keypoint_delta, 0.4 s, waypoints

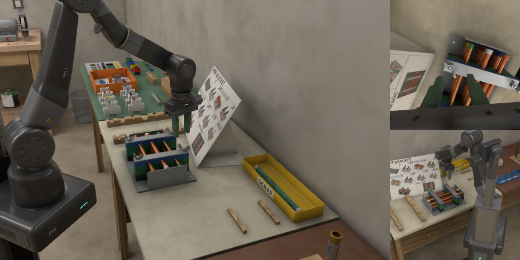R -37 555 1097, 0 100 0, -73 0 -69, 40. Base. Camera 724, 1 45 89, 100 -2 0

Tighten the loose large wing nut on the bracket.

R463446470530500527472500472 B500500500
